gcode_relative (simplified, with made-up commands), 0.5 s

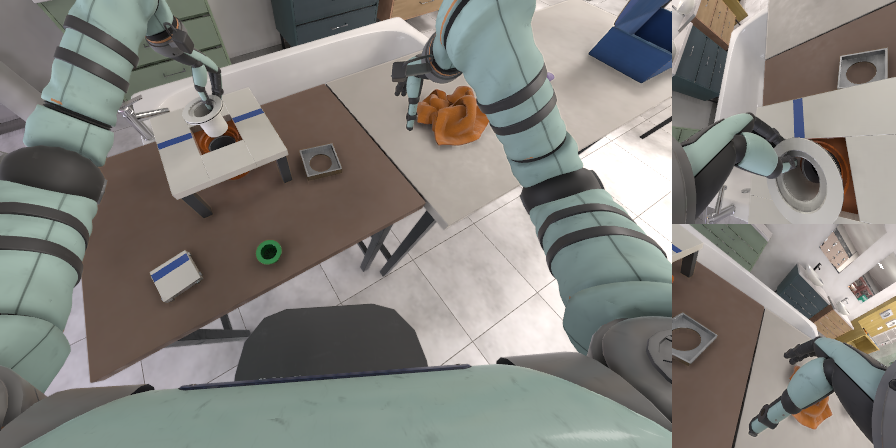R 541 -169 1009, 0 0 -100, 100 0 0, 81, tips 13 -10 103, 18 89 104, 3 90 105. L 616 236 972, -34 15 -93, -85 38 38, 0, tips 12 -33 104, 17 -46 105, 4 -44 104. Base. Camera 150 -4 1308, 43 -4 -90, -6 -100 1

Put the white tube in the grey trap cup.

T2 G91 G1 X-1.5 Y2.3 Z-15.1 A2.0 B-1.2 C-0.1 S0.0
